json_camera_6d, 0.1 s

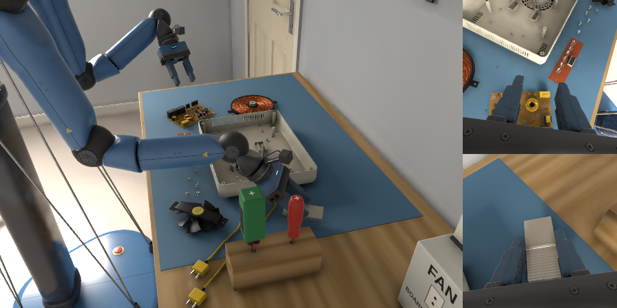R 172 125 935, 76 63 18, -28 56 -78, 42. L -156 -249 1295, 39 92 -8, -86 32 -41, 45. Base. Camera 690, -3 -82 -57
{"right": {"position": [0.172, 0.125, 0.935], "rotation": [0.593, -0.539, -0.599, -0.277, 0.562, -0.780], "gripper": 0.042}, "left": {"position": [-0.156, -0.249, 1.295], "rotation": [0.346, -0.226, -0.911, -0.855, 0.323, -0.405], "gripper": 0.045}, "base": [0.000, 0.000, 0.000]}

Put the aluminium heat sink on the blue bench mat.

{"right": {"position": [0.172, 0.141, 0.948], "rotation": [0.592, -0.540, -0.598, -0.275, 0.562, -0.780], "gripper": 0.032}, "left": {"position": [-0.157, -0.249, 1.296], "rotation": [0.346, -0.226, -0.911, -0.855, 0.323, -0.405], "gripper": 0.045}, "base": [0.000, 0.000, 0.000]}
